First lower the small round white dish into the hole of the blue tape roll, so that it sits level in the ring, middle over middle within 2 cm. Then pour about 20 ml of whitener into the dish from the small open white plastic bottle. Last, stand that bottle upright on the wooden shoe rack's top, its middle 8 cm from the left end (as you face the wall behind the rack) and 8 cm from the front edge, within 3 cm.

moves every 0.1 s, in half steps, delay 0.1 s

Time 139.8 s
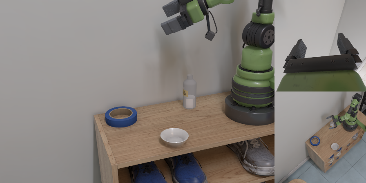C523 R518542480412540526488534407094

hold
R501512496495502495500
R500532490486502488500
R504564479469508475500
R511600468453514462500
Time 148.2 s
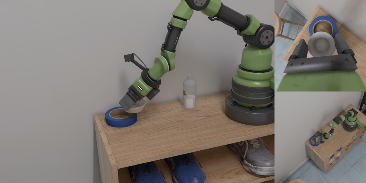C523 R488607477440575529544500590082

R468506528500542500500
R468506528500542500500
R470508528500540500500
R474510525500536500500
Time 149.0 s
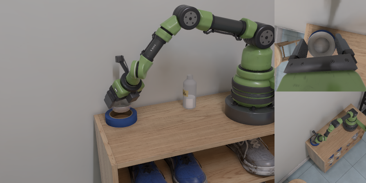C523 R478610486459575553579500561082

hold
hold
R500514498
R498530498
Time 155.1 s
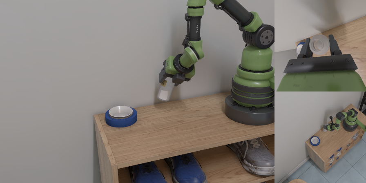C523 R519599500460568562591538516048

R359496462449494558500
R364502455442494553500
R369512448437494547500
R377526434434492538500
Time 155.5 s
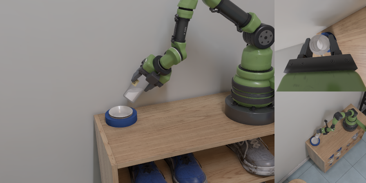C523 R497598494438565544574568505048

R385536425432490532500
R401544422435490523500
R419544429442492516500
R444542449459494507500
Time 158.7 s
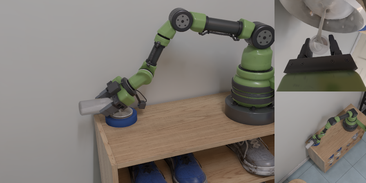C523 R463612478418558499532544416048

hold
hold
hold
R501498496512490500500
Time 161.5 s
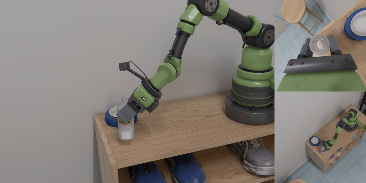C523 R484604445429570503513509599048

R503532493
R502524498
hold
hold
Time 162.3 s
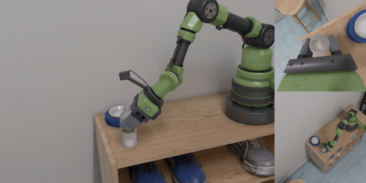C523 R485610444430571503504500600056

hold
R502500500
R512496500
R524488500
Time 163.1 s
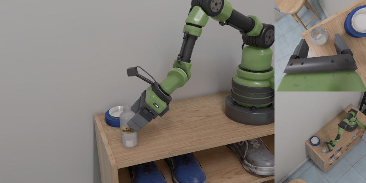C523 R491607444430571503504500600078

R568448496
R548462498
R526480499
hold
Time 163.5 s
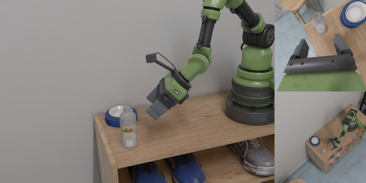C523 R504598443430571503504500600078

hold
hold
hold
hold
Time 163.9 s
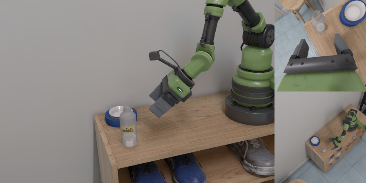C523 R507596443430571503504499600078

hold
hold
hold
hold
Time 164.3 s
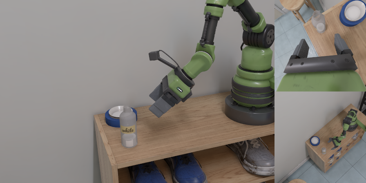C523 R507596443430571503504499600078

hold
hold
hold
hold
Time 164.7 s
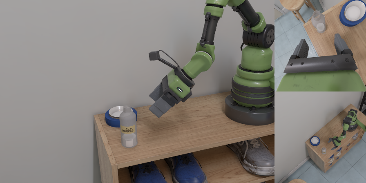C523 R507596443430571503504499600078

hold
hold
hold
hold
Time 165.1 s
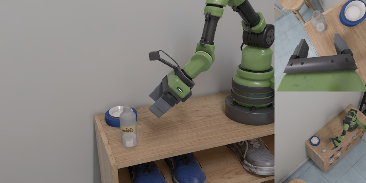C523 R507596443430571503504499600078

done
